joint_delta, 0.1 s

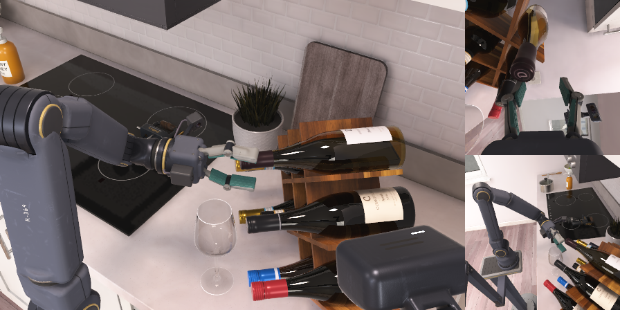R joints 0 3 16 138 -90 87 58, 424 -149 318, 30 -95 -5, -11 -9 99, 62. Camera -125 -418 863, 67 37 -64, 48 -88 0

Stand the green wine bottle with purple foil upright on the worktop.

R503529495513446501495500
